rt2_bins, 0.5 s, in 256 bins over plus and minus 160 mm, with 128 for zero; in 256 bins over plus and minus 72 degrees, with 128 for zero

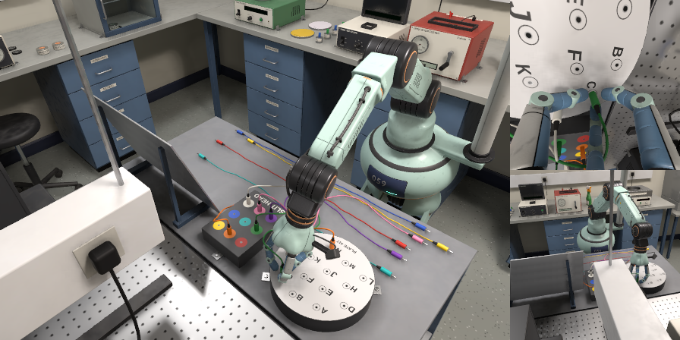R 656 61 60, 24 -9 -97, 91 -34 25, 21, tips 0 -19 142, 16 10 145, -14 9 145. Base. Camera 1043 399 766, -53 -57 -63, -70 71 -4

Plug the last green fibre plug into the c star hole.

0 128 128 128 128 128 128 222 128 135 133 125 125 130 130 126 129 128 128 128
